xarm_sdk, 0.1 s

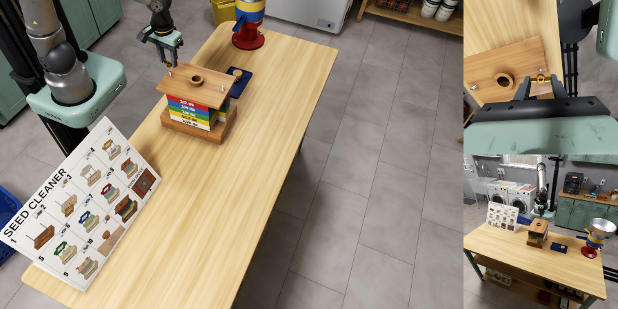R 384 149 265, 0 0 -100, -99 12 0, 41. Base. Camera 955 -620 1052, -23 53 -82, 91 41 1
arm.set_servo_cartesian([383.6, 149.0, 264.6, 179.8, -0.1, -96.9])
arm.set_gripper_position(316)
base.move(0.0, 0.0, 0.0)

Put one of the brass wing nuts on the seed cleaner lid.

arm.set_servo_cartesian([383.6, 149.0, 261.6, 179.8, -0.1, -97.0])
arm.set_gripper_position(240)
